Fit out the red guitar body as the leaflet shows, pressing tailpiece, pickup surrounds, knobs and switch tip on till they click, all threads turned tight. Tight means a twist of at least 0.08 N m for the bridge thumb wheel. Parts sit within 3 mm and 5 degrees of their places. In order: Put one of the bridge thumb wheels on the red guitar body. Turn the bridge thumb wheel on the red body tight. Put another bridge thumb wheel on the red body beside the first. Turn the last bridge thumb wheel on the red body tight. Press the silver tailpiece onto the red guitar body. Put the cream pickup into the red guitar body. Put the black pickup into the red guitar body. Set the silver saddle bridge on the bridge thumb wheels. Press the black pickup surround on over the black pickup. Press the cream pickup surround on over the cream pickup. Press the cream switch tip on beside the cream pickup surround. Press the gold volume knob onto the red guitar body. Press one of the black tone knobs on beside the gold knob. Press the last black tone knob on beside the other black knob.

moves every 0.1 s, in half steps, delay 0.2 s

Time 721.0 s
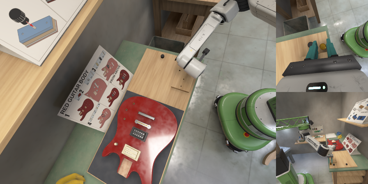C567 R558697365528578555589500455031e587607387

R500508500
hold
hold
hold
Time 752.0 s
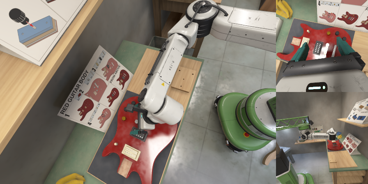C567 R467652274436577499499500600094e537595350

hold
hold
hold
hold
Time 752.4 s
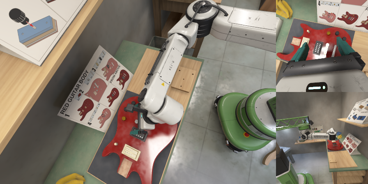C567 R467652274436577499499500600094e537595350

done
